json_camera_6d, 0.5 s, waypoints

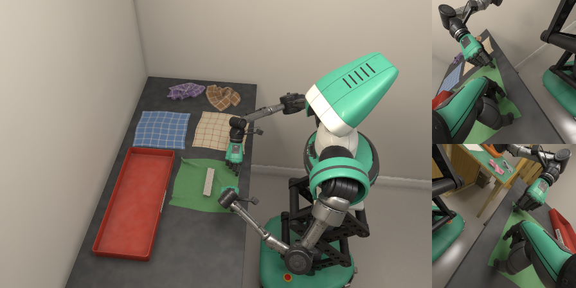R 99 115 1748, 0 68 74, -12 73 -67, 30, tips 15 16 124, 15 79 125, 6 43 72, -10 41 64, -21 39 58. L 73 259 1616, 0 67 74, -13 73 -67, 25, tips 16 -20 124, 15 -77 125, 7 -44 72, -10 -40 63, -21 -39 57. Base. Camera 2229, 0 -68 -74
{"right": {"position": [0.099, 0.115, 1.748], "rotation": [0.992, 0.092, -0.081, -0.123, 0.731, -0.671], "gripper": 0.030, "thumb": [0.015, 0.016, 0.124], "index": [0.015, 0.079, 0.125], "middle": [0.006, 0.043, 0.072], "ring": [-0.010, 0.041, 0.064], "little": [-0.021, 0.039, 0.058]}, "left": {"position": [0.073, 0.259, 1.616], "rotation": [0.992, 0.092, -0.086, -0.125, 0.733, -0.669], "gripper": 0.025, "thumb": [0.016, -0.020, 0.124], "index": [0.015, -0.077, 0.125], "middle": [0.007, -0.044, 0.072], "ring": [-0.010, -0.040, 0.063], "little": [-0.021, -0.039, 0.057]}, "base": [0.000, 0.000, 0.000]}

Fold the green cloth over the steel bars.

{"right": {"position": [0.099, 0.116, 1.751], "rotation": [0.992, 0.090, -0.084, -0.123, 0.735, -0.667], "gripper": 0.036, "thumb": [0.016, 0.011, 0.125], "index": [0.015, 0.083, 0.125], "middle": [0.006, 0.043, 0.073], "ring": [-0.010, 0.040, 0.065], "little": [-0.021, 0.039, 0.059]}, "left": {"position": [0.073, 0.262, 1.618], "rotation": [0.992, 0.089, -0.089, -0.126, 0.729, -0.673], "gripper": 0.036, "thumb": [0.015, -0.011, 0.124], "index": [0.015, -0.083, 0.125], "middle": [0.007, -0.044, 0.073], "ring": [-0.010, -0.040, 0.065], "little": [-0.021, -0.040, 0.058]}, "base": [0.000, 0.000, 0.000]}
